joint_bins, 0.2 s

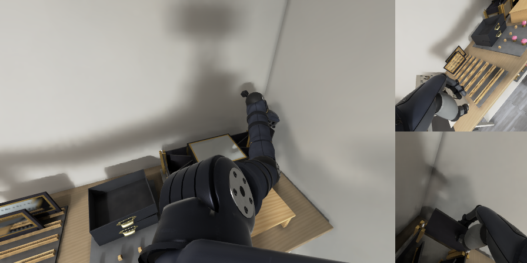R joints -37 41 98 65 -1 -83 62, -154 -846 247, -2 -12 -99, -87 -49 7, 1, tips 15 37 124, 24 53 126, 6 53 125, -10 43 56, -22 41 51. L joints 82 29 -87 59 114 -60 -57, 661 129 281, 4 0 -100, -23 97 -1, 17, tips 15 -31 124, 24 -63 125, 7 -63 125, -10 -40 66, -22 -39 59. Torso joints 842. Base. Head -81 37. Camera 63 -86 767, 12 -79 -60, -99 -15 0

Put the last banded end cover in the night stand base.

132 125 124 125 126 136 132 0 128 128 128 128 128 128 128 128 128 128 128 128 128 128 128 128 128 128 128 128 128 128 46 128 128 128 128 128 128 128 128 128 128 128 128 128 128 128 128 128 128 128 128 128
